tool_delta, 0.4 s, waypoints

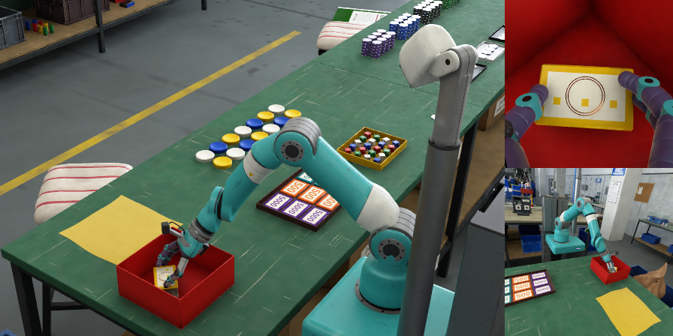R -193 1100 1332, -62 76 -17, -26 0 97, 63, tips 0 -41 123, 10 30 123, -10 43 123. Camera 1973, 1 52 86, 100 -2 0

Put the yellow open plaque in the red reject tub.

R488501514500500500485t500506500i500500500m500493500
